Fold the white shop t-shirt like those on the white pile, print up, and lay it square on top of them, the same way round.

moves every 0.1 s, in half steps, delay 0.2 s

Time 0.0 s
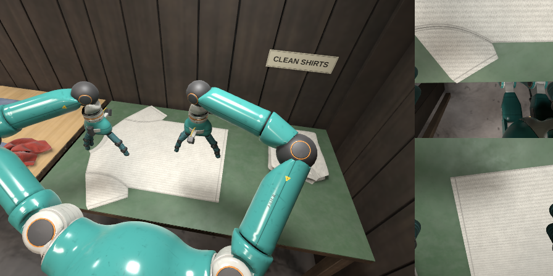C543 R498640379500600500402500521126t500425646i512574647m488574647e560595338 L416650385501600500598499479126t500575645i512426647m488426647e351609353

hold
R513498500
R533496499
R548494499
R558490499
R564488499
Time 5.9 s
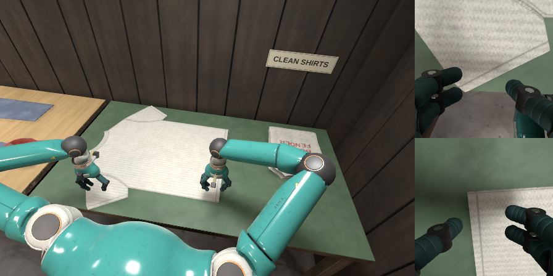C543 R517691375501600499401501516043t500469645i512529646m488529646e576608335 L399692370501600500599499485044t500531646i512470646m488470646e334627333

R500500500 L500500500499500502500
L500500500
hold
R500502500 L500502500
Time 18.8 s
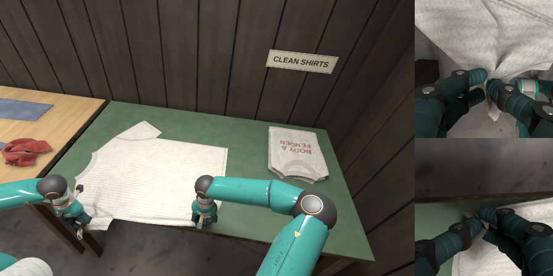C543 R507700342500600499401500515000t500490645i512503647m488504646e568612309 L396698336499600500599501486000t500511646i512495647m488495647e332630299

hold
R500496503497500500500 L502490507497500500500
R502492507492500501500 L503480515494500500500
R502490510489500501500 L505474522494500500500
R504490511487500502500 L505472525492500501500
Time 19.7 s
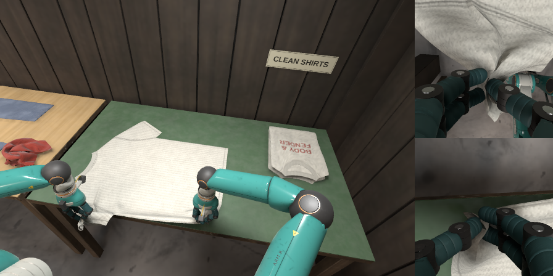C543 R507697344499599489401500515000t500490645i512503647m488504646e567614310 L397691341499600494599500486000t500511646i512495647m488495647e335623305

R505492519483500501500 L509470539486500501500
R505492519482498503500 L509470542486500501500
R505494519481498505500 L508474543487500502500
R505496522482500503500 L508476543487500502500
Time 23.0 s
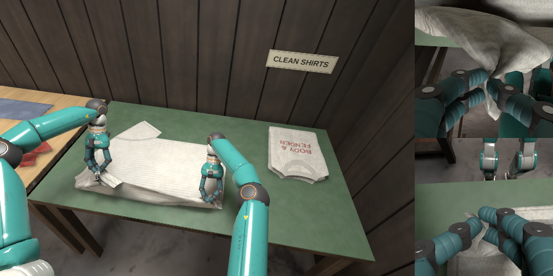C543 R511693363492579439401500514000t500490645i512503647m488504646e540635329 L403672379493588454599500486000t500511646i512495647m488495647e372612341

R502500488 L502500488 B506502499
R500500487 L502500486 B506503500
R502500486 L501500483 B507503499
R500498482499498502500 L498500480 B508503499
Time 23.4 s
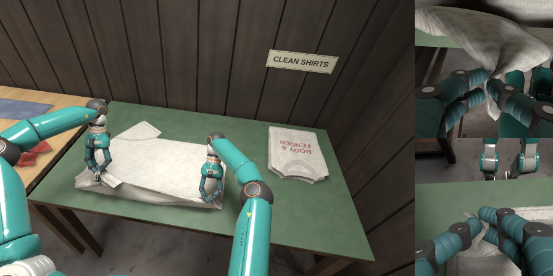C543 R511693364492579439401501514000t500490645i512503647m488504646e543634330 L403672379493588454599500486000t500511646i512495647m488495647e369611342

R503500481e518486491 L500500482500498500500 B509504499
R503500481 L501500480 B510504499
R500500479 L499500476 B511504499
R501500477 L501500474 B512505499
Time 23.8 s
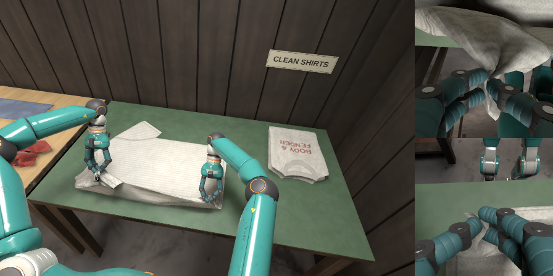C543 R511693363491579439401500514000t500490645i512503647m488504646e546632332 L403672379493588454599500486000t500511646i512495647m488495647e366611344

R502500476 L503500474 B512505498
R501500474 L501500474 B512505498
R502500473 L500500472 B513506499
R502498473500498500500 L500500469500498500500 B514506499
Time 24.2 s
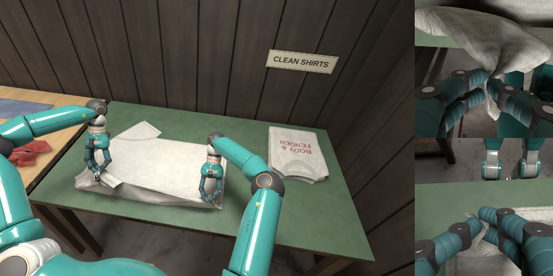C543 R511693363491578439401500514000t500490645i512503647m488504646e551630335 L403672379493588454599500486000t500511646i512495647m488495647e362610347

R502498473 L500502469 B514506498
R502500470 L502500470 B515506498
R503500469e519484487 L501498467 B515506498
R502500470 L501500467 B515506498
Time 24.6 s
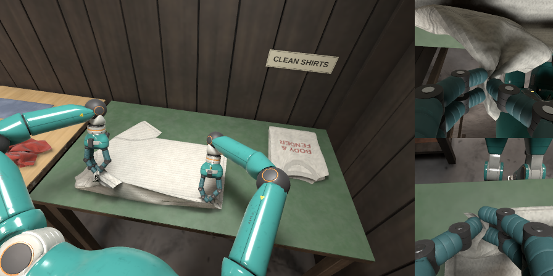C543 R511692363492579439401500514000t500490645i512503647m488504646e556628339 L403672379494589454599500486000t500511646i512495647m488495647e356611352

R500500469 L501502464 B515506498
R501502467500498500500 L501502464497498500500 B516506499
R503500469 L503500466 B516507499
R503500469 L501500467500498500500 B516507498
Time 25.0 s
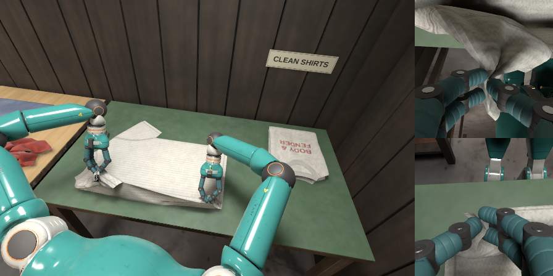C543 R510692363492579439401500514000t500490645i512503647m488504646e560625342 L403672378494588453599500486000t500511646i512495647m488495647e352611356

R500500469 L500500466 B516506498
R503498469 L501498464 B516506498
R503500469 L504500464 B515506498
R502500470e512488486 L501500467 B515507498
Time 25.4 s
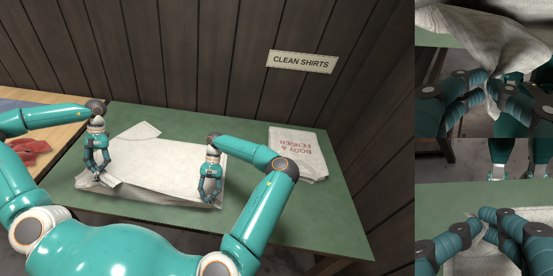C543 R510692364492579439401500514000t500490645i512503647m488504646e562624345 L402672379494588454599500486000t500511646i512495647m488495647e349611360

R500500469500498500500 L500500466e490498484 B515507498
R502498470 L499500467500498500500 B515506498
R503498471 L503498469 B515506499
R503500471 L503500469 B514506499
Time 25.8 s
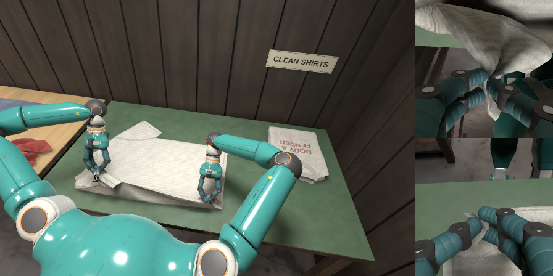C543 R510692364492579439401500514000t500490645i512503647m488504646e565621349 L402672379494588454599500486000t500511646i512495647m488495647e344612365

R500500472 L500500472 B513505498
R501500474 L500500472 B513505498
R503500474499498502500 L503500471 B513505499
R502500476 L502500476 B512505499
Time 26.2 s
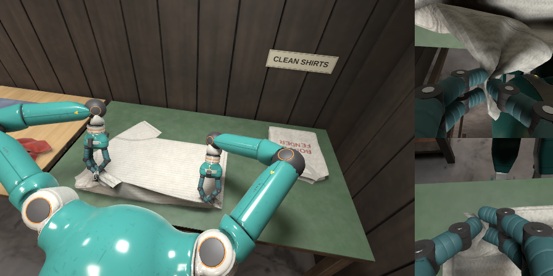C543 R510692364491579439401500514000t500490645i512503647m488504646e567621351 L402672379494588454599500486000t500511646i512495647m488495647e342613369

R500500479 L501500477500498500500 B511505499
R500500479 L499500476 B510504499
R501500480 L500500479 B509504499
R503500481 L503500481 B509504499
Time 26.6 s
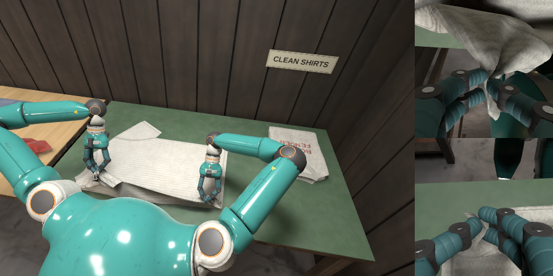C543 R510692364491579439401500514000t500490645i512503647m488504646e570621354 L402672379494588454599500487000t500511646i512495647m488495647e339614374

R503500484 L501500483 B508503499
R500500487 L500500484 B507503499
R500500487 L502500486 B506503499
R500498487500498500500 L500500487 B506502499
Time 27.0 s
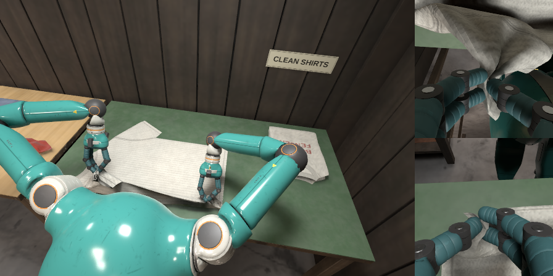C543 R510693364491579439401500514000t500490645i512503647m488504646e571621356 L402672379494588454599500486000t500511646i512495647m488495647e338614377

R499498492 L499500492 B505501499
R502500494e498494499 L501500493 B503501500
R501500496 B502501500
R498500496 L500500494
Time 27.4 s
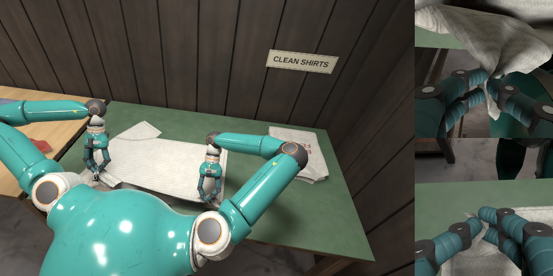C543 R510692364491579439401500514000t500490645i512503647m488504646e571621357 L402672379494588453599500486000t500511646i512495647m488495647e337615378

hold
hold
hold
hold
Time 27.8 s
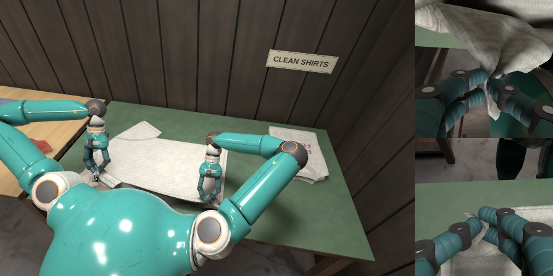C543 R510693364491579439401500514000t500490645i512503647m488504646e571620357 L402672379494588453599500486000t500511646i512495647m488495647e337615379

hold
L500500500
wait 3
R502502504494500500500 L504504511496500502500
R502504507490500502500 L505508522492500501500
R504508511487500502500 L507512529489500501500
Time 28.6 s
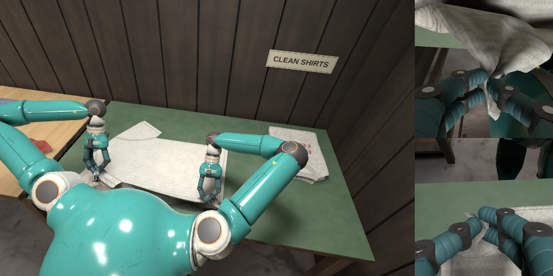C543 R510693364491578437401500514000t500490645i512503647m488504646e571620358 L402673379493588453599500486000t500511646i512495647m488495647e338614380

R504508511486500501500 L508514531487500502500e521502531
R505508510485500503500 L509516533487500502500e527506536
R505510510485500503500 L507520535486500501500e531500534
R504512511483500501500 L509522536486500501500
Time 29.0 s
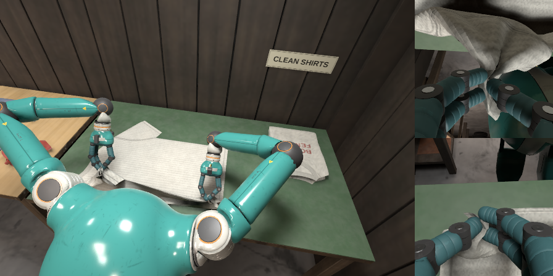C543 R511694366490570430401500514000t500490645i512503647m488504646e569624361 L404676386492583445599500486000t500511646i512495647m488495647e343614386

R505510512483500501500 L509522536485500503500
R504510511483500501500 L509524536485500503500
R504512511485500503500 L510526535486500501500
R501514511485500503500 L510528535486500501500
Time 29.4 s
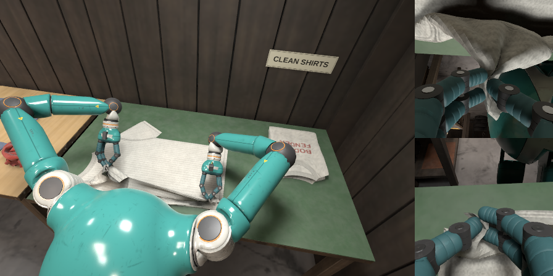C543 R512696368489561421401500514000t500490645i512503647m488504646e566629366 L406680394491576435599500486000t500511646i512495647m488495647e350615394

R502514510485500503500 L509532533487500502500
R502514510485500503500 L507534532487500502500
R502512510486500501500 L507532529487500502500
R502514507486500501500 L508532528489500501500
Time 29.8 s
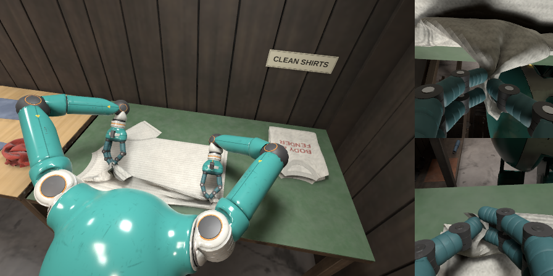C543 R512698370488552415401500514000t500490645i512503647m488504646e564634369 L407686400490569428599500486000t500511646i512495647m488495647e357617400

R502514507487500502500e483518514 L508534525489500501500e538520527
R502512507489500501500 L505534522490500502500e539516525
R502510507492500501500 L505530519492500501500e536518522
R502512504492500501500 L504528517493500502500e529522519
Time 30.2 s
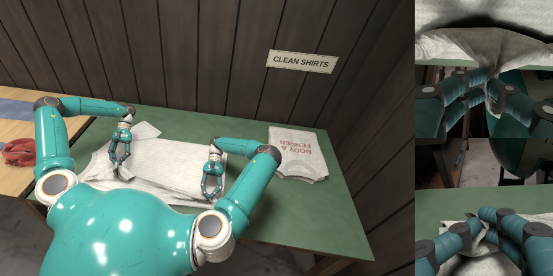C543 R512701372487542410401500514000t500490645i512503647m488504646e560640373 L409694406489561422599500486000t500511646i512495647m488495647e367623408

R500510503493500502500 L504524514494500500500e522518514
L502514510e515512510
R500502500 L500506503
hold
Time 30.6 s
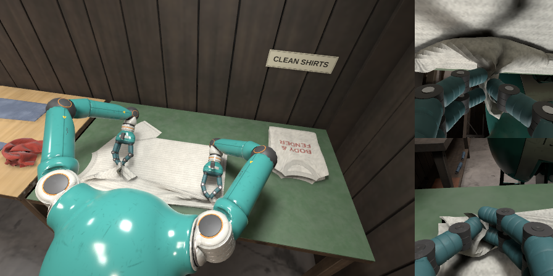C543 R513703373487538408401500514000t500490645i512503646m488504646e558642374 L409699409489557419599500486000t500511646i512495647m488495647e371626411

R500502500498500499500
R500500500
Rt500529482m500477487 L500500500499500502500t500467479i500525485m500525485
Rt500518489i500487492m500488492 Lt500478487i500514491m500514491
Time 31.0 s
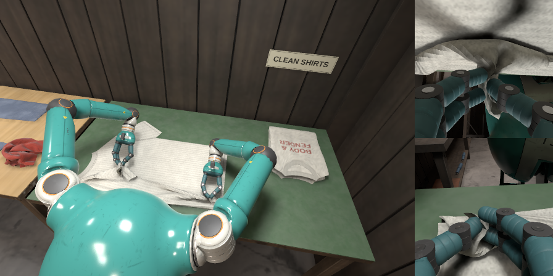C543 R513703373487537408401500514000t500490645i512503646m488504646e558643374 L409699409489558419599500486000t500511646i512495647m488495647e371627411

Rt500497498i500509499m500509499 Lt500501497i500492498m500492498
Rt500481500i500525500m500523500 Lt500518500i500478500m500478500
Rt500477502i500526501m500526501 Lt500522500i500474500m500475500
Rt500479502i500524501m500523501 Lt500520501m500479501
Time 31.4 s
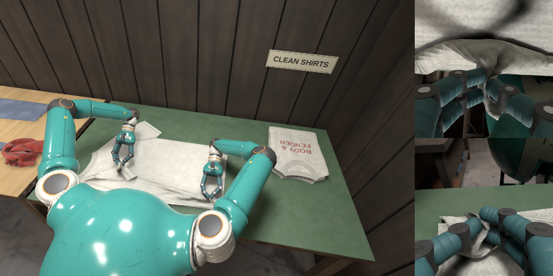C543 R513703373487537408401500514005t500487643i512509646m488510645e558643374 L409699409488557419599500486006t500513644i512490645m488489646e372627411

Rt500491501i500511500m500511500 Lt500509500i500490500m500490500
Rt500498500i500504500m500503500 Lt500502500m500497500
hold
Ri500499500 Lt500499500
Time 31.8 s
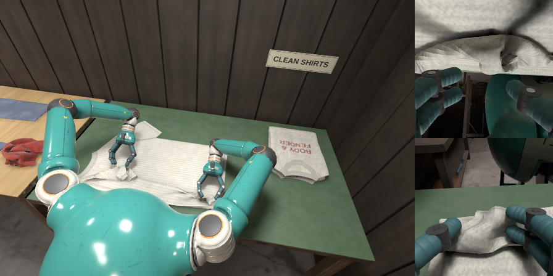C543 R513703373487537408401500514045t500468646i512530647m488531646e558643374 L409699409488557419599500486045t500532645i512470646m488470647e372627411

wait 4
R502500501 L502500501
R502500507 L502498507
R502500513503500500500 L502498513501500498500
R503498518 L503496518503500500500
R503496521506500500500 L503494521506500500500
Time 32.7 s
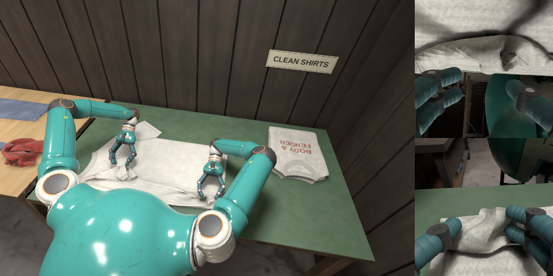C543 R513703374487537408401500514044t500469645i512530647m488530647e558643374 L410699410488557419599500486044t500531645i512470646m488470647e372627411

R503494524508500499500 L504492527507500498500
R505492528510500498500 L505488528507500498500
R507490529510500498500 L505486531508500499500
R507488532513500498500 L504486532511500499500
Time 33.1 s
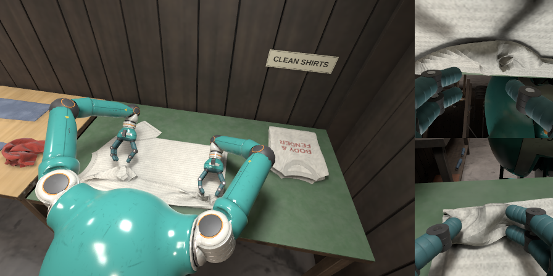C543 R514702379487542410401500514044t500469645i512530647m488530647e556642375 L410698415489561421599500486044t500531645i512470646m488470647e374627412

R509486533515498497500 L506484534514500499500
R507480535518498497500e493472502 L506480536517500499500
R507474535521500497500e497462497 L507476538520500498500
R509470536524500497500 L507474538521500497500
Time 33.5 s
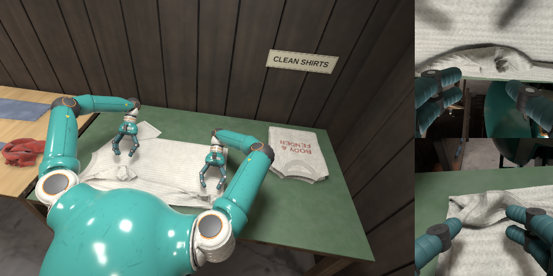C543 R515700385488550414401500514044t500469645i512530647m488530647e555640375 L411695422490567426599500486044t500531645i512470646m488470647e375625412

R510468537527500496500 L506472536524500497500
R509466536527500496500 L506470536525500495500
R509464533527500496500 L506470534525500495500
R508466531527500496500 L504472532524500497500
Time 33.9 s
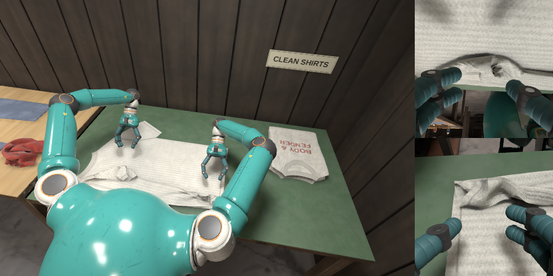C543 R517693395490566426401500514044t500469645i512530647m488530647e556630374 L413689432491579440599500486044t500531645i512470646m488470647e375619410

R508468528525500495500 L505474531523500498500e498472487
R508472525521500497500 L505478525520500498500
R504484514513500498500 L504486514513500498500
R502494504
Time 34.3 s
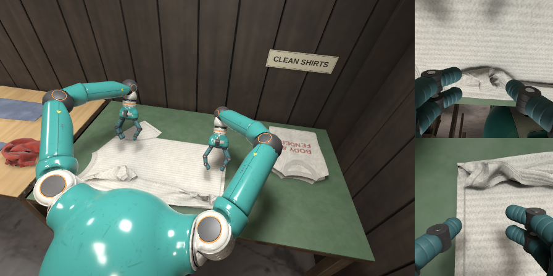C543 R519686401492580440401501514044t500469645i512530647m488530647e558623371 L414683439493589454599500486044t500531645i512470646m488470647e374614408

R500500500500500500500
hold
R500500503 L498500496t500496500i500504500m500504500
R502500513506500500500e493490502 L495502475502500501500t500488500i500512500m500512500
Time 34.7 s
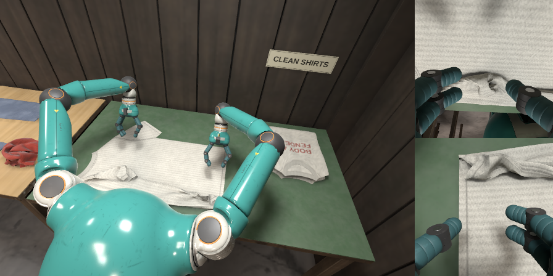C543 R519685403492582443401501514044t500469645i512530647m488530647e558622370 L415682440494590458599500486044t500531645i512470646m488470647e373614407

R506500524511500499500 L492504451
R507498532514500499500 L490504434t500496499i500503499m500503499
R509500536514500499500 L490506428503500500500t500486495i500511497m500511497
R512502539515500497500 L490508428t500497499i500502499m500503499
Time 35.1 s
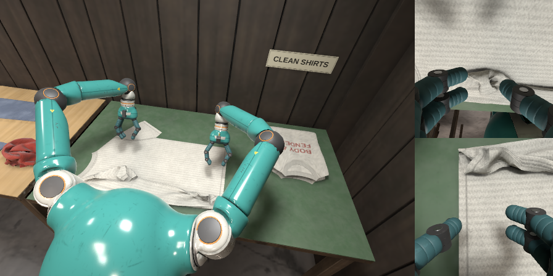C543 R520685406493585447401500514044t500469645i512530647m488530647e557621371 L413683433494591458599500486025t500521645i512479646m488480647e366612403

R511502540518500497500 L488508427t500487496i500510498m500511497
R509500542518500497500 L489510426500500500500t500504503i500499502m500498502e458498470
R511500543518500497500 L489514426503500500500t500497500i500503500m500503500e462494468
R511500543518500497500 L490516428t500507503i500496502m500495502
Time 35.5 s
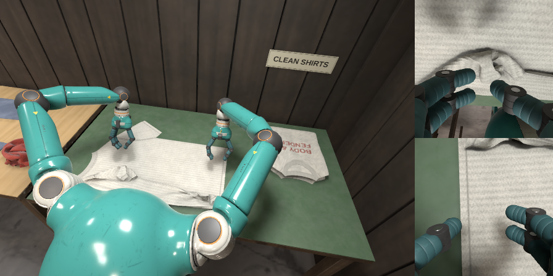C543 R522685415494591458401500514044t500469645i512530647m488530647e556621372 L411684417494592460599500486010t500513642i512485645m488486644e356611397

R512500542518500497500 L490518431503500500500
R511502543517500499500 L491520440
R511504543517500499500e489496507 L492520444
R512504542517500499500 L493522450500500500500
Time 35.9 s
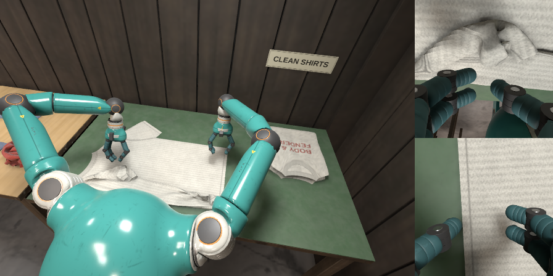C543 R524685424496595469401500514044t500469645i512530647m488530647e555621372 L409687403494592462599501486016t500517645i512484646m488484646e350612392

R509504539515500497500 L493524455503500500500
R509508536515500497500 L495528459
R509510536515500497500 L496530465
R509512533513500498500 L496532473500500500500
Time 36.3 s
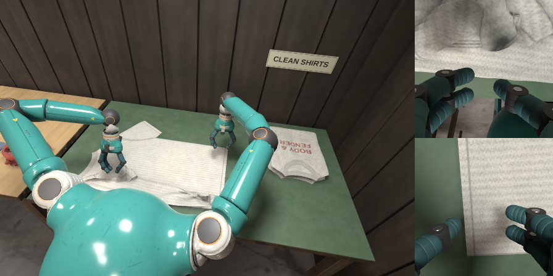C543 R527686433497598480401499514044t500469645i512530647m488530647e552621374 L408692392494593464599501486019t500519645i512482647m488482646e345614389

R507514532511500499500 L497532482503500500500
R507514529511500499500 L498528490
R508514528510500498500 L500524497
R506514524510500498500 L500524500501500498500
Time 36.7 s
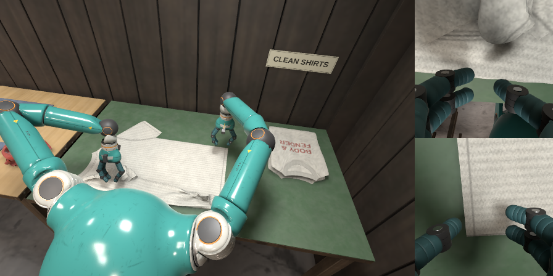C543 R529689442498600491401499514044t500469645i512530647m488530647e551624375 L407700385494593465599501486019t500519645i512482647m488482646e344616389

R506516521508500499500 L502522501e508498506
R506514518507500498500 L500518500502500501500
R504512517506500500500 L500516500
R502506510503500500500 L500510500
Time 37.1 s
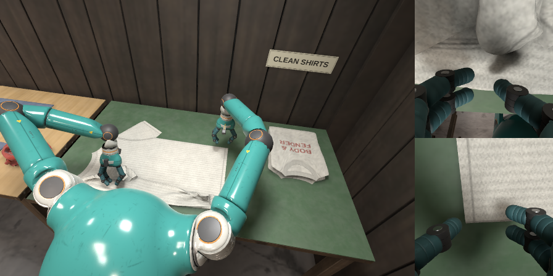C543 R530692446499600497401499514044t500469645i512530647m488530647e551626376 L407704385495594465599500486019t500519645i512482647m488482646e345617390

R500502503 L500502500501500498500
hold
L500500500
hold
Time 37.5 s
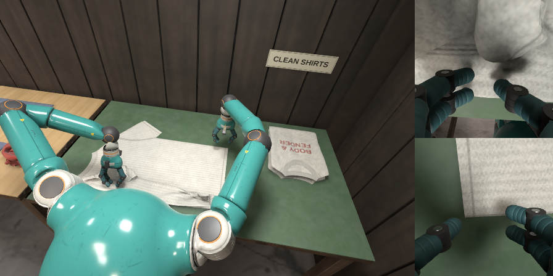C543 R530693449499600499401499514044t500469645i512530647m488530647e550627377 L407706385495594466599500486019t500519645i512482647m488482646e345617391

L500502506503500500500
L502502510
L504502511504500498500
L505502510506500500500
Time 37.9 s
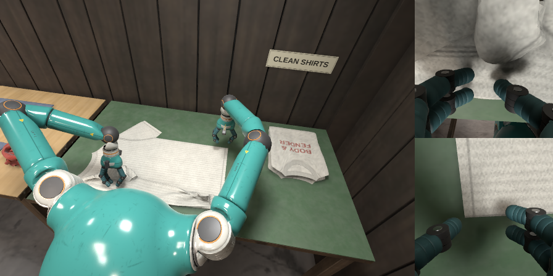C543 R530693449499600499401499514044t500469645i512530647m488530647e550627377 L408706386495594467599500486019t500519645i512482647m488482646e346617391

L504502508506500500500
L502500510506500500500
L502500510
L504500511504500498500
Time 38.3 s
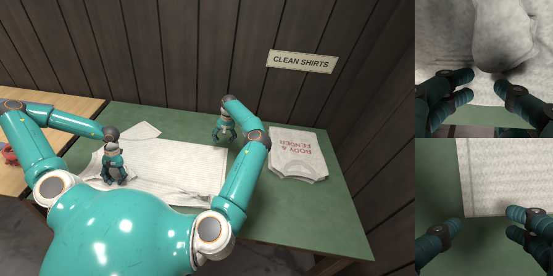C543 R530693449499600499401499514044t500469645i512530647m488530647e550627377 L408707388496596471599500486019t500519645i512482647m488482646e346617391

L504502511504500498500
L502502510506500500500
L502502510
L501500511503500500500
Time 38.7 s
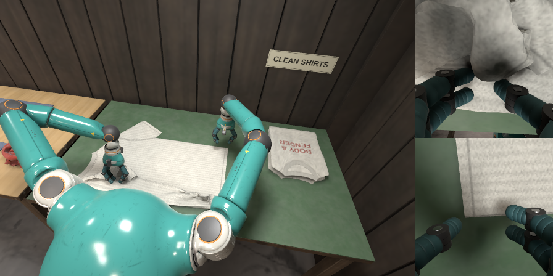C543 R530693449499600499401499514044t500469645i512530647m488530647e550627377 L409707390496597474599500486019t500519645i512482647m488482646e346617391

L501500511504500498500
L502500513506500500500
L504500511
L502500510503500500500
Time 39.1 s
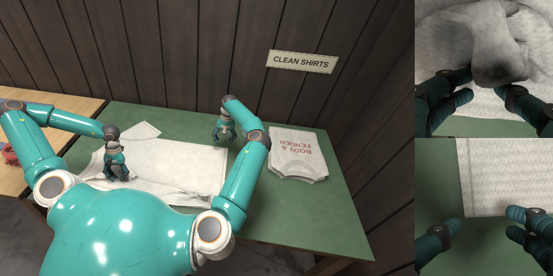C543 R530693449499600499401499514044t500469645i512530647m488530647e550627377 L409707393497597477599500486019t500519645i512482647m488482646e346617391

L502500510504500498500
L501500511506500500500
L501500511
L502500510503500500500
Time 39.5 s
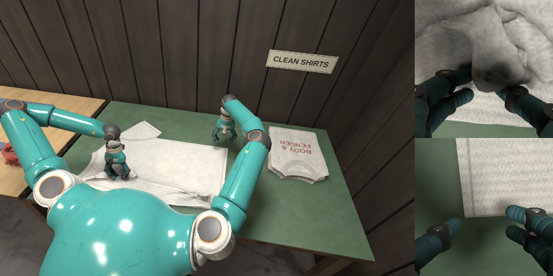C543 R530693449499600499401499514044t500469645i512530647m488530647e550627377 L410707395497598480599500486019t500519645i512482647m488482646e347617392

L502502510504500498500
L504502511504500498500
L502500513503500500500
L502500513503500500500
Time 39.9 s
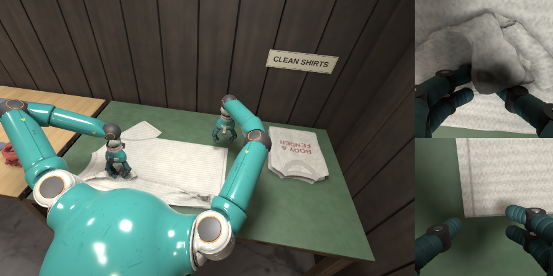C543 R530693449499600499401499514044t500469645i512530647m488530647e550627377 L410707398498598483599500486019t500519645i512482647m488482646e347617392

L501500511506500500500
L502500510
L502500510503500500500
L501500511503500500500
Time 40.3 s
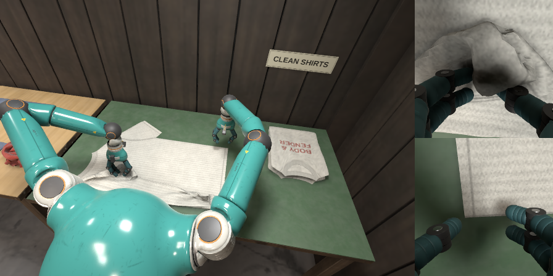C543 R530693449499600499401499514044t500469645i512530647m488530647e550627377 L411707400498599486599500486019t500519645i512482647m488482646e347617392

L501500511503500500500
L502500510503500500500
L502500510503500500500
L501500511504500498500
